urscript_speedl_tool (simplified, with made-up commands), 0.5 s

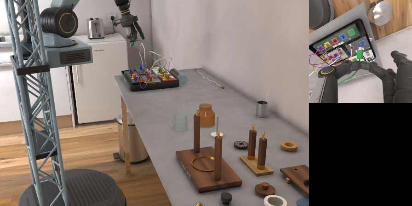R -141 357 2217, 25 97 0, 24 -6 97, 0, tips 0 -11 159, 30 95 176, 0 7 162, -30 95 176. Base. Camera 599, -1 33 94, 100 3 0

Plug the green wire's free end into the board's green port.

speedl(in_tool([0.102, -0.079, 0.133, -0.05, -0.50, 0.12]), a=5)
rq_move(255)
set_thumb([0.000, 0.000, 0.000])
set_index([0.000, 0.000, 0.000])
set_middle([0.000, 0.000, 0.000])
set_ring([0.000, 0.000, 0.000])
set_base([0.000, 0.000, 0.000])
